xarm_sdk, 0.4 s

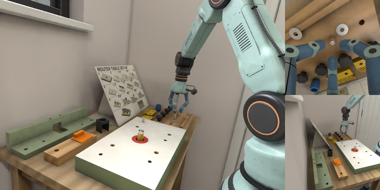R 244 -373 57, 0 0 -100, 91 41 1, 28, tips 0 -22 146, 19 11 146, -19 11 146. Base. Camera 167 481 312, 29 -93 -23, -94 -32 10
arm.set_servo_cartesian([244.0, -372.9, 57.1, 179.6, -0.1, 114.1])
arm.set_gripper_position(170)
arm.move_thumb(0.0, -22.3, 146.2)
arm.move_index(19.0, 11.1, 146.5)
arm.move_middle(-19.2, 11.3, 146.2)
base.move(0.0, 0.0, 0.0)

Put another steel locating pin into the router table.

arm.set_servo_cartesian([244.0, -373.2, 46.0, 179.8, 0.1, 114.0])
arm.set_gripper_position(174)
arm.move_index(19.7, 11.3, 145.8)
arm.move_middle(-20.0, 11.4, 146.2)
